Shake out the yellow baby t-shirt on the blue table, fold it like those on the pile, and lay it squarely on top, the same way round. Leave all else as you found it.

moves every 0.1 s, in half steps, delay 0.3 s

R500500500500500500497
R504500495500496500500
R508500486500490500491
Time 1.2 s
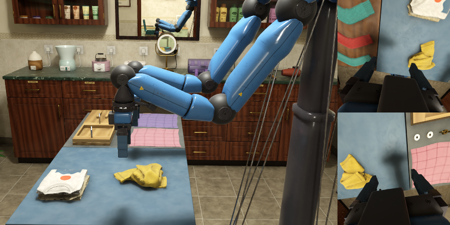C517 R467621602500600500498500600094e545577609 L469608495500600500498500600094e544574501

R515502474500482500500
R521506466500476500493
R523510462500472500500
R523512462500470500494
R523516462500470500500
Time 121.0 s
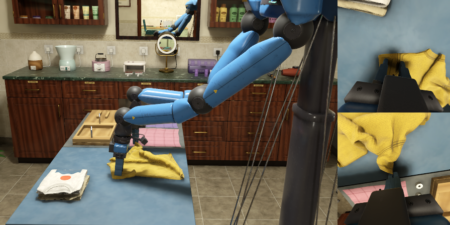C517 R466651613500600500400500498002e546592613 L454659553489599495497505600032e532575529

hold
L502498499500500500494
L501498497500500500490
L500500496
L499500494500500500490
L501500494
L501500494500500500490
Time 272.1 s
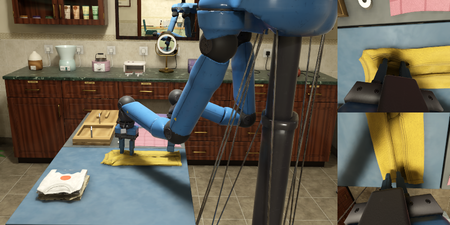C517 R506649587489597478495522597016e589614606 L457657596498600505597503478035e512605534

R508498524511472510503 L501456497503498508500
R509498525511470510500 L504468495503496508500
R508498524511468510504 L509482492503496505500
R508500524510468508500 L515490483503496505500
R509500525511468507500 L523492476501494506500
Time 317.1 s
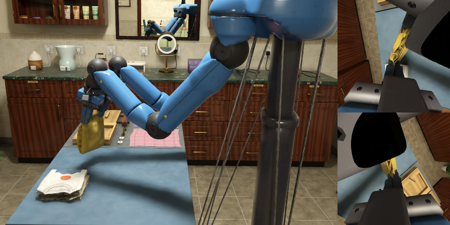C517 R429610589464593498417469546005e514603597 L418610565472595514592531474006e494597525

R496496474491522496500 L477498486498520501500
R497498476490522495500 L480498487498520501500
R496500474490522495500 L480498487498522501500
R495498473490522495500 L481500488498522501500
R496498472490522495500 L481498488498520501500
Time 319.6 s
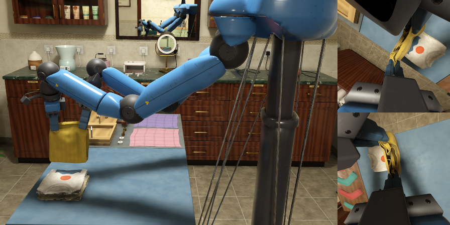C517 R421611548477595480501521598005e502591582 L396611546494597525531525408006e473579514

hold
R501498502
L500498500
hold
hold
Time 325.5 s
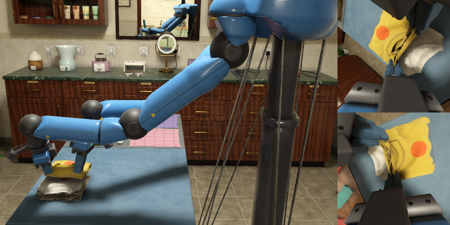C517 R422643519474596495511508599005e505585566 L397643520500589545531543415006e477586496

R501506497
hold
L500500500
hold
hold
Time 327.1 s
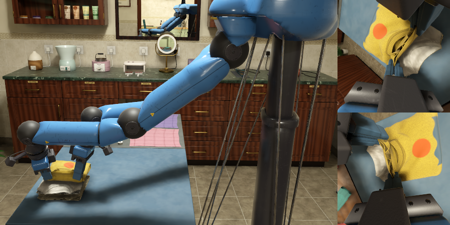C517 R423646518474596496511507599005e505584564 L397646519500589546531543416006e476585495

R497496495 L497496492497498502500
R497496495 L496498490495500503500
R497498495 L496498490
R498498497500498500500 L499498494498500501500
L500498496498498501500
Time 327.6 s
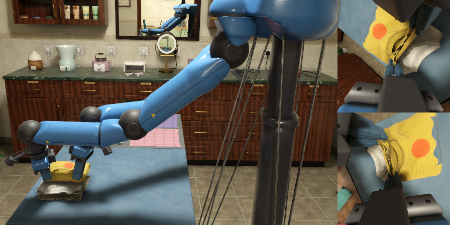C517 R422646517474596496511507599005e504582563 L396646517498590544531542415006e477587495

R500498500
hold
L500500500
hold
hold
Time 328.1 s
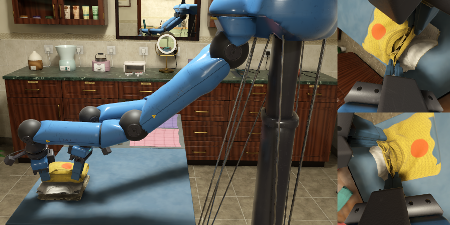C517 R422645516474596496510507599005e503581563 L396645516497591542532541414006e477587495

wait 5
R498500497497500499515 L501500497499502503514
R497500492496500500525 L503502493499502503524
R498498489497500499500 L505502490
R500498486497500499524 L504502488500500500519
R500496486496500500500 L503502486
R500496486 L502502485
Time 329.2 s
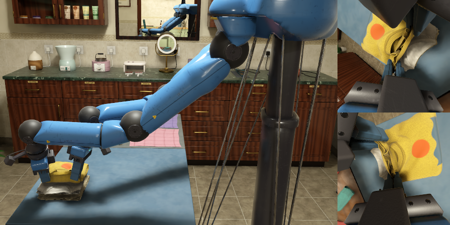C517 R421646515474596494510509599021e503580563 L396646515496591542530541414027e478588494

R500496486497500499500 L500502486
R500496486497500499500 L500500486
R501498487497500499500 L500500486
R500496486 L500500486501498497500
R499496484498500501500 L500498486
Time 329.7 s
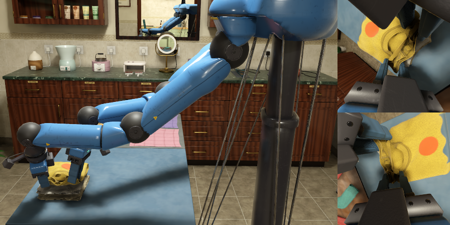C517 R421645511475596491510512599031e502578561 L396646511496591542531541414031e478588492

R502496485497500499500 L500496486
R503494486 L500496486500498500500
R500492486 L500492486
R500488488 L501490487499498498500
R500488493 L501488490
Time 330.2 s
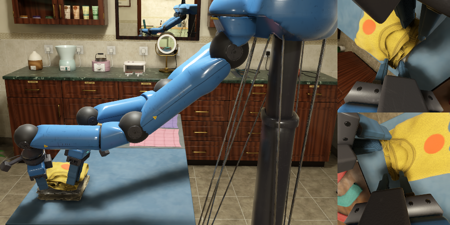C517 R421644507475596489510513599031e501575559 L396646506497591542532541415031e478587490

R501488497 L500488496500498500500
R502486499 L502488499
R500486500 L503486501
R500486500 L500484500
R501484502 L500484500
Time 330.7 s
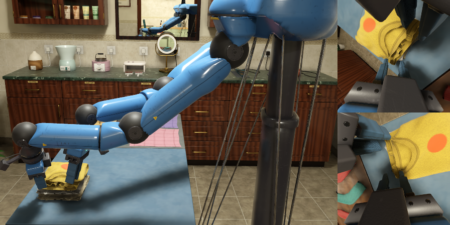C517 R421641505475596489510514599031e501573558 L397643504497591542534541415031e478587489

R501484502 L500484500
R501488502 L500486500
R501490502 L500490500
hold
hold
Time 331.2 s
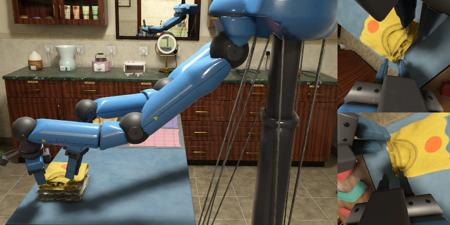C517 R421637505475596489510514599031e501574558 L397639504497591542534541415031e478587489

L501498502
hold
R500498500
R499498506503500501500 L500498504501502502500
R499500510506498501497 L500494512503504501497
R500500514509496499500 L500490519504506502500
R498500520512496500500 L499488522504508502500
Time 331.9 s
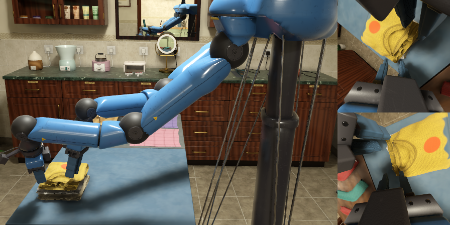C517 R421636505475596489510513599031e501574558 L397638504497591542534541415031e478587489

R500500519509498499500 L499490517504506502500
R501502513507498500500 L499492513
R500500507504498500500 L500496507501502502500
hold
L500498500
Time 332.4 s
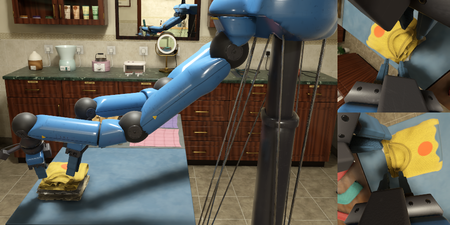C517 R421637510475597496507506600028e501574558 L396636509497589545528544415028e477587491

hold
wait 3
R500500500 L500500500
R500510500e500510500 L500510500e500510500
R500524500e500526500 L500526500e500526500
R500538500e500538500 L501538502e500538500
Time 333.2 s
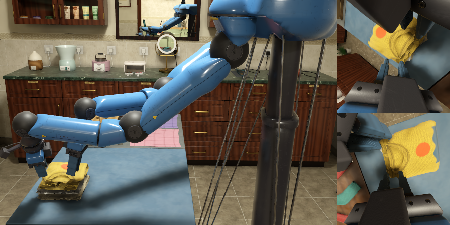C517 R421637510476597498506504600028e500573558 L396636510497589545527544415028e477587491

R500540500e500540500 L500540500e500540500
R500532500e500536500 L500532500e500536500
R500516500e500522500 L500516500e500522500
R502504499500500500497
R502498499500500500508
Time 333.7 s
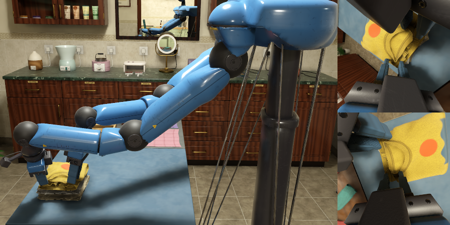C517 R421646510476597498506504600028e500582558 L396645510497589545528544415028e477596491

hold
hold
hold
hold
R501500502
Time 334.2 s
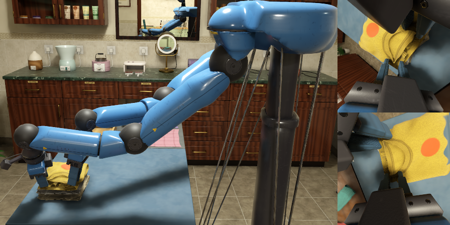C517 R421646510476597498506504600026e500583558 L396645510497589545527544415028e477596491

hold
hold
R501502502500500500497 L501502502500500500495
R501504502500500500490 L502504503500500500490
R501502502500500500490 L502504503
R500500500500500500490 L501504502500500500490
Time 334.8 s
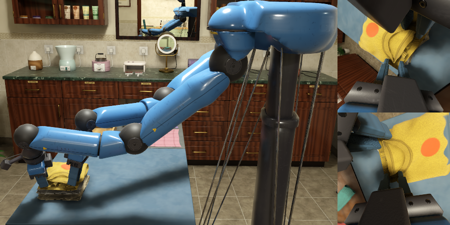C517 R421646510476597498506504600026e500583558 L396645510497589545527544415028e477596491

R501500497501500502496 L502504499500500500493
R500500496501500502492 L501502497500500500492
R500500493500500500494 L501502494500500500494
R500498493 L501502494
R500498493500500500495 L503502493
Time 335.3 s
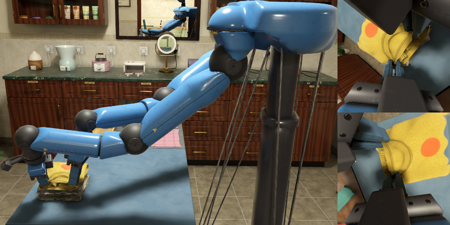C517 R421647510475597498506504600006e500583558 L396647510497589545528544415006e477597491

R500500493 L503502493
L503502493
R500500496 L502504496
hold
hold
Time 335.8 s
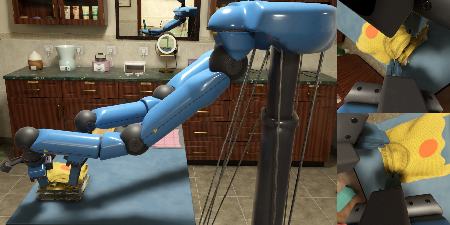C517 R421647508475597498506504600002e500580556 L397647508497589546527544415003e478597490

L502500499
hold
R501496497 L501496497
R501492497 L501492497
R500490496 L500490496
R500490493 L500490493
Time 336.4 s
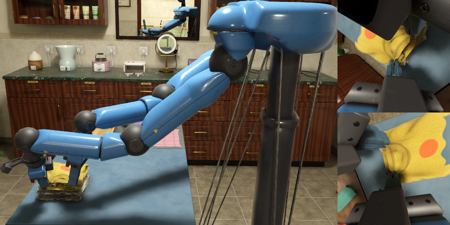C517 R421647508475597498506504600002e499579556 L397647508497589546528544415003e478597490

R501490490 L501488490
R502494492 L501490490
R501498494 L500494493
hold
hold
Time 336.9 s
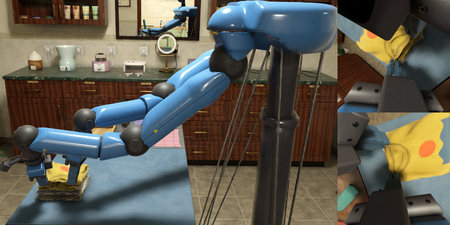C517 R421644506475597498506504600002e499577555 L397645506497589545528544415003e478597489

hold
hold
hold
L501500502
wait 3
R501500497498500501500 L501502497501496497500
R500502493497500502500 L500504493500492496500
R500504493494500501500 L499504491
R500506493496500500514 L499506491500498500513
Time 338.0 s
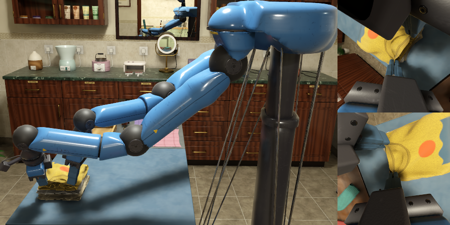C517 R421644506475597498506504600002e499577555 L397645506497589545528544415003e478597489

R501508497497500502500 L500506493
R501506497498500504500 L501504497
R502504496 L501502497
R500498493497500502500 L502502496
R500498493 L503502493
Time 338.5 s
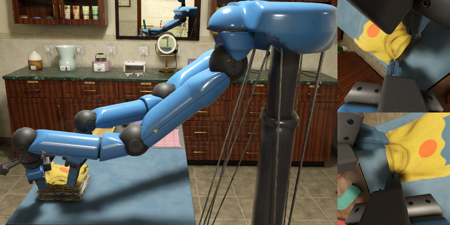C517 R421646504474596494506508600002e500580555 L397647504497589545532544416003e478597488

R500498493 L503502493
R499492491498500501500 L502496492
R500490488497500502500 L503492489
R500494486497500502500 L500494486
R500500486 L500500486
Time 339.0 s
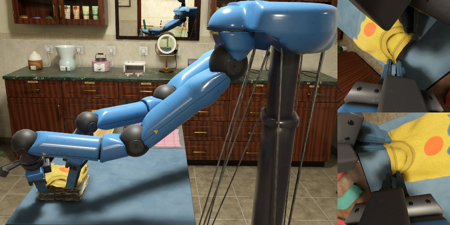C517 R421646502472596493506509599016e500579555 L397647502497589545532544416016e478597487

R500506488 L501508487
R501512494 L500514493
R501512497 L501514497
R502512499 L500510500
hold
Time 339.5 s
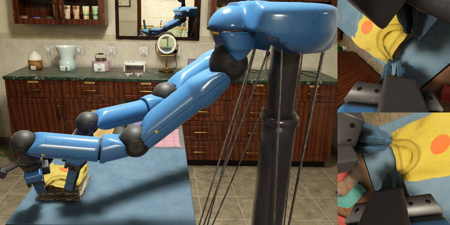C517 R421646499471595491506511599016e500576553 L398648499497589545532544416016e478596486

R500498500
R500486500 L500486500
R501472502 L501472502
R500460507 L500458507
R502454515 L500452512
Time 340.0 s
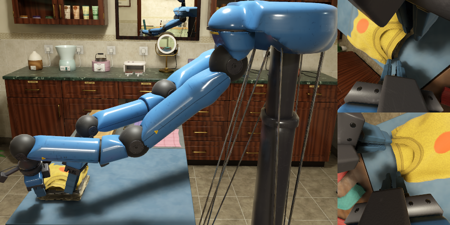C517 R421647499471595491506511599016e500575552 L398649499497589545532544416016e478596486

R503458520 L499454517
R501466521 L500464519
R499480513 L500480512
hold
L500500500
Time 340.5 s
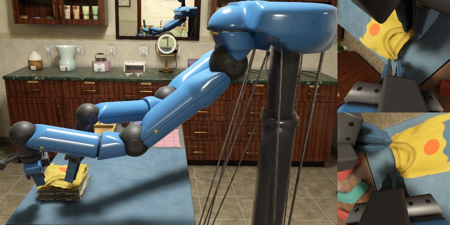C517 R421637502471595491506511599016e502583556 L397638501497589545532544416016e477596487

hold
R501498502500500500503 L501498502500500500503
R500498512 L500496512497502499500
R500498523499498498506 L501496525494502501506
R500500538496496498500 L503494538489504502500
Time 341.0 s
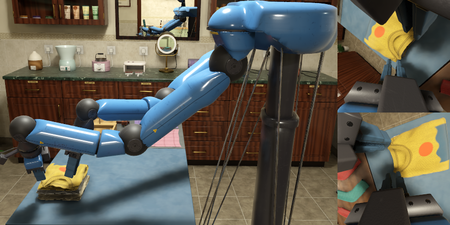C517 R421635503471595491506511599016e502583556 L397637502497589545532544416016e477596487

R499498548496496498507 L502494548488506500504
R499500555498496497500 L500494552487506501500
R498500553498494497500 L501496554487506501500
R498502553498496497500 L502500553484506501500
R500502552496498493500 L500502552483508499500
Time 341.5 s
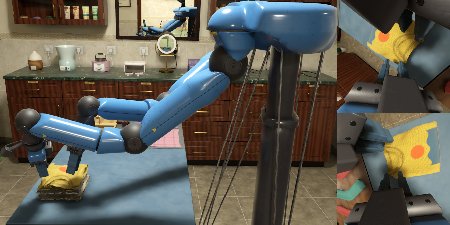C517 R421635512473596488504513599025e503591563 L397635511498592538528537412026e477596495

R500504552496498490500 L499504555480510498500
R498506553496498490500 L499506555479510497500
R499512548497500492500 L499510548479508497500
R499516540497500495500 L500514538482508497500
R500520526498500497500 L501518525488506500500
